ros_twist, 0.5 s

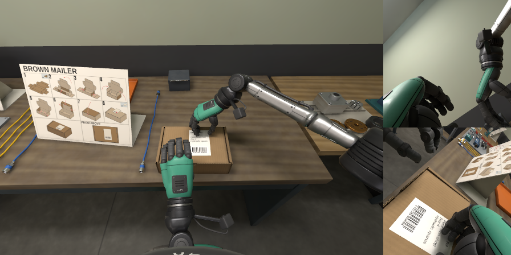R 489 -45 93, 0 -4 -100, 0 100 -4, 28, tips 15 26 124, 21 71 126, 4 67 126, -13 68 121, -27 70 109. L 362 23 167, 93 8 -35, -35 -2 -94, 20, tips 15 -30 124, 21 -64 125, 4 -64 126, -13 -65 121, -28 -67 110. Base. Head 0 46. Camera 91 0 551, 68 0 -74, 0 -100 0

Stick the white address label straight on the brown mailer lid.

right_twist: {linear: {x: 0.000, y: 0.000, z: 0.000}, angular: {x: 0.00, y: 0.00, z: 0.00}}
right_gripper: {position: 0.029}
right_thumb: {thumb_x: 0.000, thumb_y: 0.000, thumb_z: 0.000}
right_index: {index_x: 0.000, index_y: -0.008, index_z: -0.001}
right_middle: {middle_x: 0.000, middle_y: 0.000, middle_z: 0.000}
right_ring: {ring_x: 0.000, ring_y: 0.000, ring_z: 0.000}
right_little: {little_x: 0.000, little_y: 0.000, little_z: 0.000}
left_twist: {linear: {x: -0.005, y: 0.044, z: 0.001}, angular: {x: 0.00, y: 0.00, z: 0.00}}
left_gripper: {position: 0.020}
left_thumb: {thumb_x: -0.001, thumb_y: 0.003, thumb_z: 0.001}
left_index: {index_x: 0.000, index_y: 0.000, index_z: 0.000}
left_middle: {middle_x: 0.000, middle_y: 0.000, middle_z: 0.000}
left_ring: {ring_x: 0.000, ring_y: 0.000, ring_z: 0.000}
left_little: {little_x: 0.000, little_y: 0.000, little_z: 0.000}
cmd_vel: {linear: {x: 0.000, y: 0.000}, angular: {z: 0.000}}
head: {pan: 0.00, tilt: 0.00}
